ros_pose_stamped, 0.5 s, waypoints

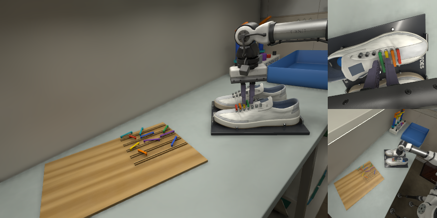R 588 -357 901, -1 -1 -100, 83 56 -2, 13. Base. Camera 261 297 1212, 71 -58 -40, -67 -72 -14
pose: {position: {x: 0.5876, y: -0.3566, z: 0.9012}, orientation: {x: -0.470, y: -0.883, z: 0.007, w: 0.004}}
gripper: {position: 0.0133}
base: {forward: 0.0000, left: 0.0000, turn_left: 0.000}

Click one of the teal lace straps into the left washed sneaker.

pose: {position: {x: 0.6240, y: -0.3212, z: 0.9369}, orientation: {x: -0.470, y: -0.883, z: 0.005, w: 0.006}}
gripper: {position: 0.0203}
base: {forward: -0.0005, left: -0.0001, turn_left: 0.000}
